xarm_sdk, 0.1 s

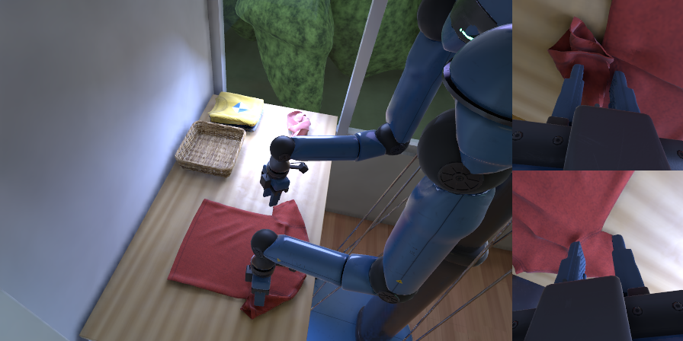R 389 -76 120, 8 7 -99, 68 -73 0, 33. L 334 214 25, -5 24 -97, 19 -95 -24, 32. Base. Camera 256 602 1036, 18 -64 -75, -95 -30 3
right.set_servo_cartesian([388.8, -75.6, 119.8, 179.9, -6.3, 43.2])
right.set_gripper_position(296)
left.set_servo_cartesian([334.0, 213.6, 25.1, -166.1, 0.0, 11.0])
left.set_gripper_position(286)
base.move(0.0, 0.0, 0.0)

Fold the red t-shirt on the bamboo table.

left.set_servo_cartesian([334.0, 213.6, 23.9, -166.2, 0.0, 11.0])
left.set_gripper_position(233)
base.move(0.1, -0.2, 0.0)
